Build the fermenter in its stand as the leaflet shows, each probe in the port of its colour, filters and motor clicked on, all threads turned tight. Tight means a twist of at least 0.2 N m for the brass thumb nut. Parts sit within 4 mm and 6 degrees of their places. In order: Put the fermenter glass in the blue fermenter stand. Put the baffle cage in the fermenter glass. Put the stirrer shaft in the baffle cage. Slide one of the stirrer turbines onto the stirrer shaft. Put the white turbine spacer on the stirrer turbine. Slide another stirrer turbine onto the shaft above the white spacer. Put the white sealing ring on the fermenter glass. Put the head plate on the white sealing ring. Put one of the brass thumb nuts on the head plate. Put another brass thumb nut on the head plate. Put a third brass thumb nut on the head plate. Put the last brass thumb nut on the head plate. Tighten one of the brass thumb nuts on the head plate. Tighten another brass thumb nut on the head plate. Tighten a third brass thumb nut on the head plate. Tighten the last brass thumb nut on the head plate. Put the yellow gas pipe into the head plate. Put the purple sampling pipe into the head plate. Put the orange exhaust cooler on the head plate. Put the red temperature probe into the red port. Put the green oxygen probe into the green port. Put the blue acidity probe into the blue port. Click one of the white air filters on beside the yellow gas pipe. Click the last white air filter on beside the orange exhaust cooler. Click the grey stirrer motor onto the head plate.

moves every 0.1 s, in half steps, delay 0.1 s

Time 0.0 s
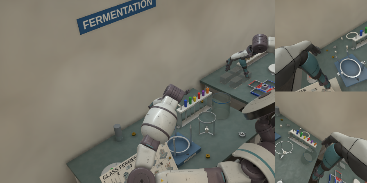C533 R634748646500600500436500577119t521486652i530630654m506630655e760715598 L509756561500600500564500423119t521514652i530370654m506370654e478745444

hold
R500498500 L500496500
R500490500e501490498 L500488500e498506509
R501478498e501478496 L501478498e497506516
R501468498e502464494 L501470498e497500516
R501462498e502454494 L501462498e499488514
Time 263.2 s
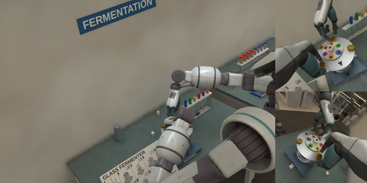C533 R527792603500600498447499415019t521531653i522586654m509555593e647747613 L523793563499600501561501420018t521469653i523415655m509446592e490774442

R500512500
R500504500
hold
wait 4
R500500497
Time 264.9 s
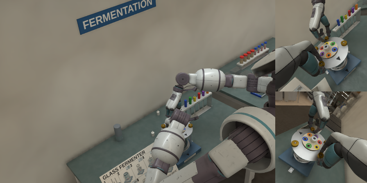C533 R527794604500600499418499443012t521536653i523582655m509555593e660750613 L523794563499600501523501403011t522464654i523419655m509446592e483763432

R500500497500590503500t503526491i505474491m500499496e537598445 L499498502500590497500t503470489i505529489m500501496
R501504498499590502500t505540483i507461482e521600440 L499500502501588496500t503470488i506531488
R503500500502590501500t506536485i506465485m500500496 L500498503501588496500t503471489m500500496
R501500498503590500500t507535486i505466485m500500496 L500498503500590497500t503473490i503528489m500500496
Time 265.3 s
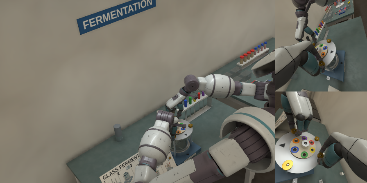C533 R528793603499600499400499503006t519539652i525578654m509554589e665766604 L522794563499600502462501407005t520460652i527421655m509446589e476752432

R501500498503590500500t507531488i505469487m500500496 L503498502498592496500t506476492i499525491m500500496
R501502498503594500500t506528490i505473490m500500496 L502498501497596498500t508480494i500521493m500500496
R501502498503596500500t504520494i503480494 L500498503498594499500t505484495i502515495
R501498498503562500500t501508498i501492498m500500501 L502498501498560499500t500494498i500506498m500500501
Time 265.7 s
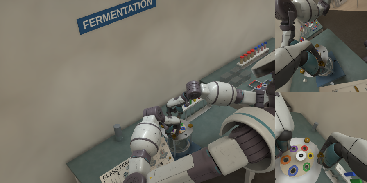C533 R528793603498600500422499562007t521539652i524579654m509554584e658775596 L523794563501600502413502450007t521461653i524421654m509446584e475751446

R500496500503512500500t499500500i499500500 L502496501498512499500t497500500i500500499
R500498500504460498500m500500502 L501494498497458500500i500499500m500500502
R502502501501424498500t500500499i500501500 L501492498499422502500t498500500m500500501
R502502501500408500500 L500492497500408500500t499500499
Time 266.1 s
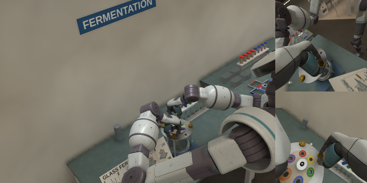C533 R528793603499600501421498562010t520536653i523580655m509554586e660773598 L523793563502600501414502448010t519463653i523419654m509446585e475751442

R500502503499408502500t500499499i500502499 L500496497502410501500t500502499i500498500
R499500502497412500500t500498500 L500502497502412501500
R498500503497414500500 L498502499502412501500
R498498503496412502500 L498502499503412500500m500500501
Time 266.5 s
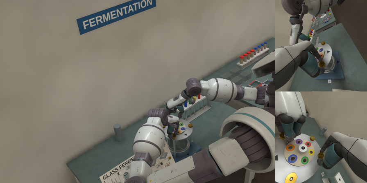C533 R528794603499600501400499503013t520535652i523583654m509554586e665764605 L523793563501600500461501408012t518465652i523417654m509446585e476752432

R499500502496410502500t500498501m500500503 L501500498503408502500t502502501m500500504
R499500502497408500500i500500501 L501500498503406502500m500500505
R497496500498402499500t501498501m500499504 L500502500503402502500t502502501m500500503
R497492500498400499500t501500501i499502501m500500505 L498508499500400503500t502499500m499499504
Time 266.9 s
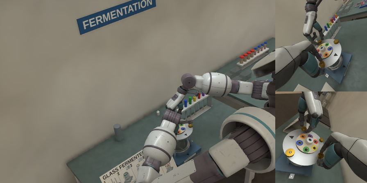C533 R528794603498600500418499443015t520533653i523583654m509554589e655758608 L523793563501600502523501403014t520467653i523417654m509446590e482763434

R496496499497434500500t501504500i500499500 L501508498500434503500t501496500i500503500
R497502500498482499500i500495500 L502502501500482503500
R503504500500538497500t501509498i501490498m500501499 L500498500500536503500t500497500i500503500m500500501
R504500498501578498500t500501500i500499500m499500500 L500498500500576503500i500501500
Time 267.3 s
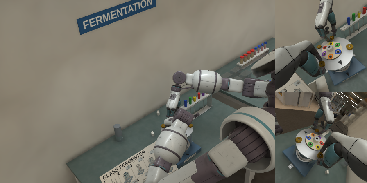C533 R527794604499600499441498419011t521536653i523581655m509554593e650756609 L523794563500600502554501416012t521465653i523419654m508446593e486768438

R504500498500596500500t501506498i501493498m500500499 L498500499499596502500t502483495i502515495m500500498
R501500498499596502500t502517495i503481495m500500497e565550474 L499500502500598500500t504468488i505531488m500501496
R500500500500594503500t504529490i505470489m500499496e547558465 L499500502500594497500t505462484i507538483
R501500498500590503500t504530489i505469488m500500496 L499498502501590496500m500500496
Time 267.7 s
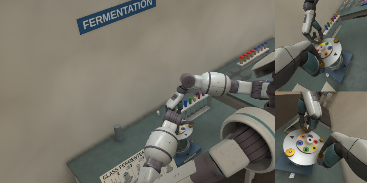C533 R527794603499600499404499471008t521538653i523579654m509554591e662765605 L523794563498600501492501400006t521461652i523421654m508446590e478754431

R501500498502588501500t504528490i505472489m500500496 L499498502501588496500i507536484m500500496
R501500498502586501500t504525491i505475491m500500496 L500498503500588497500t505466486i506534486m500500496
R501500498502588501500t503522493i504478493m500500496 L500498503500588497500t505470489i505530489m500500496
R501500498503592500500t503519494i503481494m500500496 L500498503500592497500t504474491i504526491m500500496
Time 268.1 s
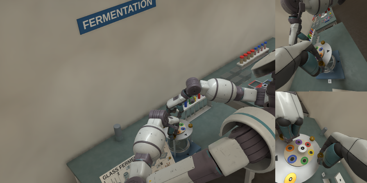C533 R528794603498600500405499532007t521539652i525579655m509554585e663773599 L523794563500600502436501423006t520461652i523421654m508446585e474749437

R500500497503596500500t503515496i501485495 L502498501498596499500t503480493i503520493
R500498497503564500500t501506498i500493498m500500501 L503496502498566499500t501491498i501509498m500500501
R501496498503518500500t500501500i501500500 L502496501497518498500t501500500i500500499m500500503
R500496500501464498500t501500500i501501500m500500502 L501494498497464500500t499500500i500499500
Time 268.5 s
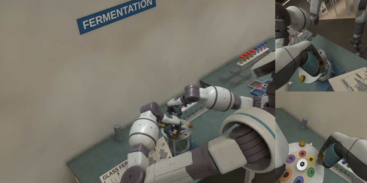C533 R528793603498600501434498575009t520537653i524579655m509554583e655779593 L523794564502600502406502465008t520462653i523421654m508446583e475750448

R500500500501426498500 L501492498499426502500m500500501
R502502501500410500500t500500499i500501500 L500492497500410500500t500500499i500499500
R502502501499410502500t499499499i500502500 L500498497501408498500t501501500i500499500
R499502502497412500500i500502500 L500502497503412500500t501502500i500498500
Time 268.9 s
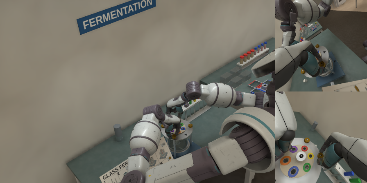C533 R528793603499600501406498535011t521536653i525581655m509554585e664771600 L523792563501600500434501425010t519463653i523418654m509446585e474749436

R498500503497414500500 L501502498502414501500
R498498503497416500500t500499500m500500501 L500500500502414501500t500501500
R499498502497412500500t500498501i499500500m500500504 L501500498502412501500
R500500500497408500500m500500505 L501500498503408502500t501502500m500500503
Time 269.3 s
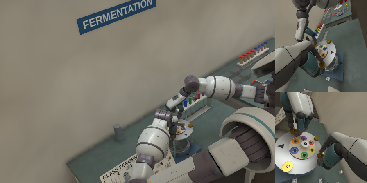C533 R528793603499600501403499476013t520535652i525583655m509554585e661763606 L523793563501600501488501401013t520465653i523417654m509446585e477754431

R497498500497404500500t501499501i499500500m500500505 L501502498503404502500m500501504
R497494500497400500500i499500500m500500505 L501508498502400501500t501501500i499499500m500499507
R497494500497426500500t501504500i500496500 L501508498500426503500t501496500i500502500
R497500500498472499500t501505499i500495499m500500501 L502504501500470503500i500503500
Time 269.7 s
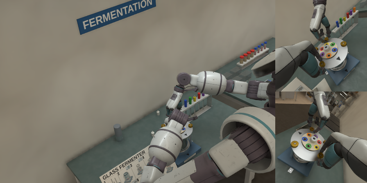C533 R527793603498600499439498421015t521533653i523583655m509554592e648757608 L523794562501600502552501414015t521466653i523416654m509446591e485767439

R500506500500526497500t502520494i503481494m500500497 L500500500499526504500i500504500
R502504497500570497500t500501500i499500500m500501500 L500500500499572502500t500502500i500504500
R504500498500592500500t501512497i501488497m500500499 L500498500499594502500t501496499i501504499e455424447
R504500498499594502500t504528491i504472490m500500497 L499498502500594500500t502478493i503521493m500500497
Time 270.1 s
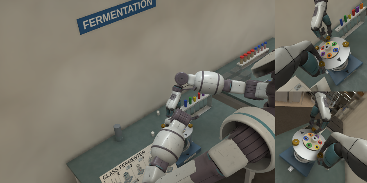C533 R527793603500600499421499439010t520537653i523580654m509554592e656760607 L523794563499600501529501404011t521464653i523419655m509445592e480759433

R501500498500590503500t507540482i508460481e552552469 L499500502501590498500t504463485i506535484m500501496
R501500498500588503500t507537485i507464484m500500496e530564458 L499498502501588496500t505459482i508540481
R501500498502586501500t506533487i506467486m500500496 L500498500501586496500t506459482i506540481m500500496
R501500498502586501500t506529489i505471489m500500496 L500496503500586497500t511460482m500500496
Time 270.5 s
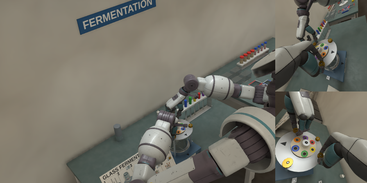C533 R528793603499600499400499497007t519539652i523578654m509554587e663770601 L523794563499600502467501406005t517460652i526422654m509446589e474749432

R501502498502586501500t506524492i504476492m500500496 L500496503500586497500t511462483i505537483m500500496
R501502498503590500500t505518494i502481494m500500496 L500496503500590497500t511467486i505532486m500500496
R500502497501596498500t505514496i502485496m500500496 L500496503498596499500t509471490i503527490m500500496
R500500497503580500500t502508498i501492498m500500499 L500496503498582499500t504484495i503516495m500500499
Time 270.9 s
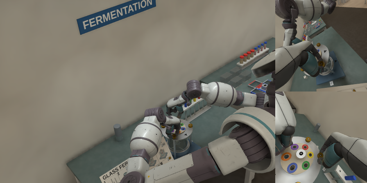C533 R528793603498600500417499555008t520538652i523579654m509554582e658779593 L523794563501600502419502442006t519461652i523421654m509446583e474747443

R500496497503538500500t499501500i500499500m500500502 L502496501497538498500t498498500i502502500m500500502
R501496498503486500500t499500500i500501500 L503496500498486499500t497500500i502500500
R501500498501440498500m500500502 L501492498499440502500t497500499m500500502
R502502501501414498500t500500499 L501492498500414500500i500500499
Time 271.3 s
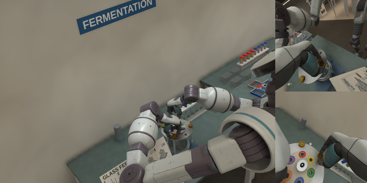C533 R528793603498600501426498567011t520536653i523580655m509554583e658779593 L523794563501600501411502455010t518463653i525419655m509446584e474747444

R500502503500410500500i500500499 L500492497501410498500t500500499
R499502502499414502500t500498500i500502500 L500500497501414498500t501501500i500499500
R497500500496416502500i500502499 L498502499502416501500t501501500i500499500
R499498502496416502500i500501500 L498502499502416501500
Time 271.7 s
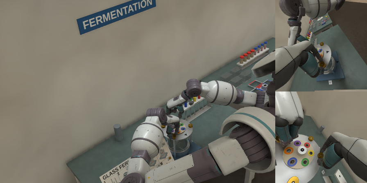C533 R528794603499600502401499513012t519535652i523582655m509554583e664770601 L523793563501600501453501412010t518463652i525418654m509446585e474747432

R499498504497414500500t501498500m500500503 L501500498502414501500
R499500502497410500500t501498500m500500504 L501500498502410501500
R497498500497406500500m500500506 L501502498503406502500
R497496500497402500500m500500505 L501506498502402504500t500501500m500500501
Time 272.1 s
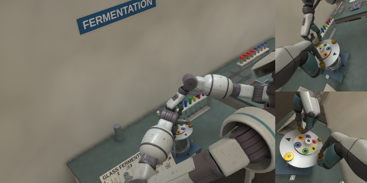C533 R528794603498600500412499453015t520533653i523583654m509554587e657763606 L523793563501600501512501401011t518464652i525418654m509446585e478756432

R497492500498406499500t501500500 L501508498500406503500
R497492500498440499500m500500503 L500506500500440503500
R497494500498476499500t501500501 L500502500500476503500m500500501
Lt502502501i499499501m500500504
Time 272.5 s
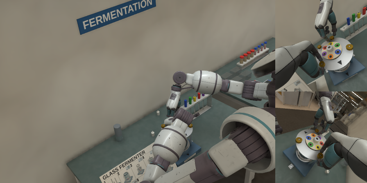C533 R527793604498600499447498415015t521533653i523583654m509554592e645758607 L522794563500600502560502420012t518465652i525418654m509446586e485766441

Lt502502501i499500501
L501500498499500502500t502502501i499500500m500500504
Rt500501500i499501501 Lt502501501i498500500m500500504
R500504500500504500500t500504500i500498501 L500502503499506502500t502497500i499503500
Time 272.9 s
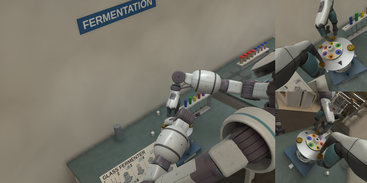C533 R527792603499600498447498415015t521533654i523583654m509554592e645758607 L523794562499600502561502420015t520467653i524417655m509446590e485767441

R500508500500512500500t500504500i500495500 L500502503497514500500t501495500i500504500
R502510501501538498500t500507498i501493498 L500500500497538500500t501494499i501505499e477466474
R502506501501572498500t502518495i503483495m500500497 L500500500498572499500t502480495i503518495m500499497
R503500500500592500500t501516496i502486496m500499496 L498500499498592499500t503469489i505531488m500501496
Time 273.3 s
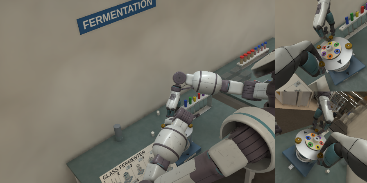C533 R527794604500600499433499426009t521538653i523580655m509554592e651760606 L523794563498600500545501411009t521463653i523420655m509446593e481761437

R503500500500596503500t503522493i503478493 L499498502500594497500t504466487i506534486m500500496
R503500500500592503500t505529490i505472490m500500496 L499498502501592496500t503469488i506532487m500500496
R501500498500588503500t505526491i504475491m500500496 L499498502501588496500t503472490i505528489m500500496
R501500498502584501500t505523492i503477492m500500496 L499498502501584496500t503476492i504524492m500500496
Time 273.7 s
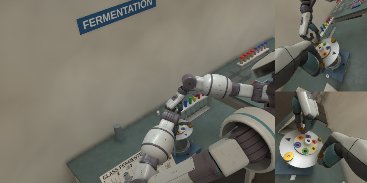C533 R528794603500600499402499483006t519539653i525579655m509554587e663766604 L523794563499600501481500402007t521461653i523421654m509446587e475749432

R501500498502582501500t506520494i501481494m500500496 L499498502498584496500t502481494i503520494m500500496
R501500498502584501500t505517495i502483495m500500496 L500498503498584496500t502485495i503516495m500500496
R501500498503588500500t505516496i502485496m500500496 L500498503498588496500t502489497i502513496m500500496
R500500497503594500500t504513496i502487496m500501497 L502498501500594497500t501491498i502510497
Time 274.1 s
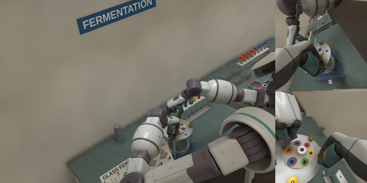C533 R528794603499600499408499540007t520539653i523579655m509554582e662774597 L523794563500600501430501429007t521462653i523421655m509446582e473746440

R500498497503582500500t502508498i501492498m500501499 L502496501498584499500t501495499i501506499
R498496499503542500500t500502500i500499500m500500502 L502496501498542499500t500499500i500501500m500500502
R498496499503492500500t499500500i500501500 L502496501498490499500t499500500i499500500e496492495
R500498500503444500500 L500494497497442500500i500499500
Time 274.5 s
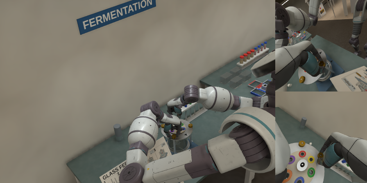C533 R528794603499600500433499574010t520536653i523579655m509554581e656779593 L523794564501600501407502464010t522464653i523420655m509446581e473746448

R500502500501416498500t501501500i500501500 L500492497499416502500t499500499
R500502503500410500500t501500500i500501500 L500494497502410501500t500501499i500499499
R500500503497412500500t501498499i500502499 L501498498503414500500t501502499i500498499
R500500503497414500500t500498499i500502500 L498500499503416500500t501502500
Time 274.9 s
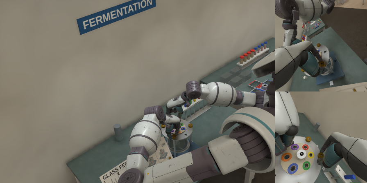C533 R528794603499600501404499528011t521536653i523582655m509554582e664770601 L523793563500600500439500420011t521464652i523419654m509446582e472744435

R498500503497416500500 L500502497502416501500i500499500
R498500503496416502500m500500501 L501500498503414502500t500502501m500500505
R499500502496412502500t500499500m500500503 L501500498503410502500m500500508
R499498502497406500500 L501502498503406502500m500500508
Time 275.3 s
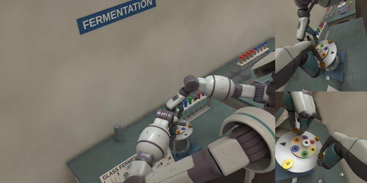C533 R528794603499600500405499470014t521534652i523584655m509554583e661763606 L523793563500600501494501400015t521467653i523417654m509446585e475750432

R497496500498400499500m500500503 L501506498500402503500m500500503
R496492502498404499500t501500501i500498500m499501508 L500508500500406503500t500498500i499499501m500499503
R497496500t501503501i500495500 L500506500500444503500t500495500i500502501
R497502500498494499500 L500502500500492503500i500504500
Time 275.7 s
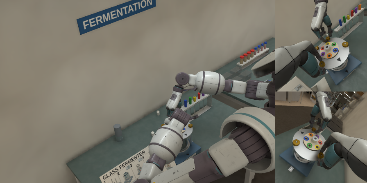C533 R527793603499600499442498418014t521534653i523583655m509554590e647757608 L523794563500600501555501417015t521466653i523416655m509446591e482763440

R502504497498546499500t501505499i501495499m500500501 L501500498499546504500t500496499i500505499e476460469
R504500498500582500500t502515495i503484495m500500497 L501500498499582502500t501484495i502515495m500500498
R503500500502596501500t502518495i502484495m500500496 L497498500498596499500t503474491i504525491m500501496
R501500498502594501500t503521493i503479492m500500496e563538480 L499498502500594497500t504468488i506532487
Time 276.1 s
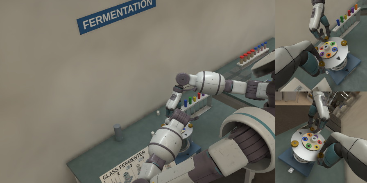C533 R527794603500600499417499444008t521538652i524579654m508555590e658761607 L523794563498600500522501403008t522461652i523420654m509445591e477753433

R501498498500588503500t504526491i504474490m500500496e539558462 L499498502501590496500t504465485i507537484m500500496
R503498500500584503500m500500496 L500498503501584496500t504466486i505535484m500500496
R503498500502580501500t505529489i505472489m500500496e511550463 L502498501500582497500t506467487i503533486m500500496
R500498500503582500500t506528490i505472490m500500496 L502496501500582497500t506470489i503530488m500500496
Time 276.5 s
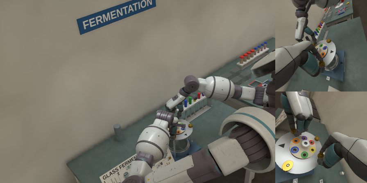C533 R528794603499600499400499502008t520539652i523578654m508555585e663771600 L523794563499600501462501407006t519461652i525422654m509446586e472744433

R500498500503584500500t505527491i505473490m500500496 L500498503498582496500t506474491i504526491m500500496
R501498498503588500500t505525491i504475491m500500496 L500498503497588498500t505478493i504522493m500500496
R501498498503596500500t504521493i502479493 L502498501498596499500t503483495i503517495
R501496498503572500500t502510497i500490497m500501500 L503496502498572499500t500492498i501508498m500500499
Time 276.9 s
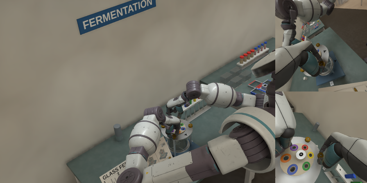C533 R528794603499600500419499558008t520538652i525578654m508555580e657780592 L522794563500600501416501445007t522461653i523421654m509446581e472744445

R501494498503528500500t499500500i501500500m500500502 L503496500497528498500t499500500i500501500m500500502
R500494500503476500500t501500500i501500500 L501494498497474500500t499500500i500499500
R500498500503434500500t501500500i501500500 L501492498499434502500
R502502501500414500500i500501500 L501492498502414501500t500500499i500500499
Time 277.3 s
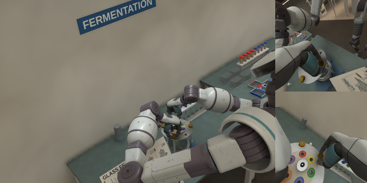C533 R527793603499600501425498566011t520535653i525579655m508555582e657779592 L523794564501600500412501453010t521463653i523419655m509446582e472743444

R502502501500414500500t499500500 L500496497502414501500t500501499i500499499
R500500503497418500500t499498499i500501499 L500500497502418501500t500501499i499497499
R499500502497420500500i500501499 L500502497502418501500i499497500
R499500502496420502500t500499500 L501502498503418500500t500501500i499499500
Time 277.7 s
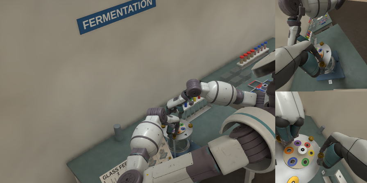C533 R528794603499600501401499512013t520535652i525582654m508555582e663771600 L523793563500600500453500412012t521465652i523417654m509446582e472743433

R499500502497418500500 L501500498503418500500t501502501i500500501m500500505
R500498503497414500500t500499501m500500504 L501500498503414502500t501502501m500500507
R499498502497410500500i499500501m500499505 L498500499502410504500m500500508e522550524
R497496500497404500500m500499505 L500506500500404503500
